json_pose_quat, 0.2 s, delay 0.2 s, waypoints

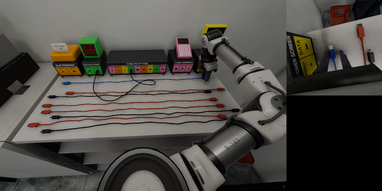R 755 -369 19, 1 -30 -95, -100 -5 0, 33. Base. Head 0 49. Camera 248 0 428, 66 0 -75, 0 -100 0
{"arm": {"position": [0.755, -0.369, 0.019], "rotation": [0.105, 0.718, -0.680, 0.108], "gripper": 0.033}, "base": [0.000, 0.000, 0.000], "head": [-0.002, 0.849]}

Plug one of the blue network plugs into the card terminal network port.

{"arm": {"rotation": [0.101, 0.723, -0.675, 0.109], "gripper": 0.000}, "base": [0.000, 0.000, 0.001], "head": [-0.002, 0.846]}
